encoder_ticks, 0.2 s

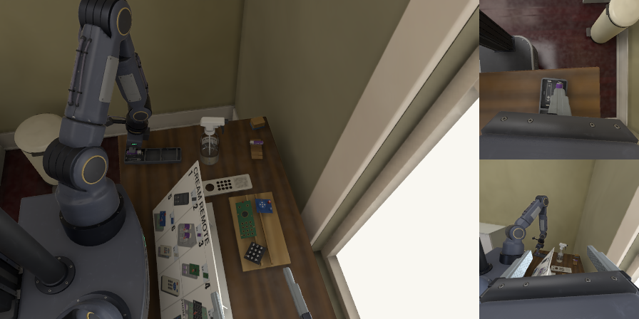R joints 61 14 44 99 50 96 54, 378 -191 486, -5 99 -10, 97 7 22, 110. L joints 48 32 -14 127 -58 19 -9, 150 445 39, -25 3 -97, 13 99 0, 0. Torso joints 572. Base. Camera 284 -318 1069, 18 53 -83, 97 -22 7
2736,2207,2550,3173,2617,3144,2660,110,2596,2415,1890,3491,1385,2268,1949,0,572,0,0,2048

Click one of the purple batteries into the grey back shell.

2736,2207,2550,3173,2617,3144,2660,110,2584,2445,1871,3483,1367,2246,1974,0,572,0,0,2048
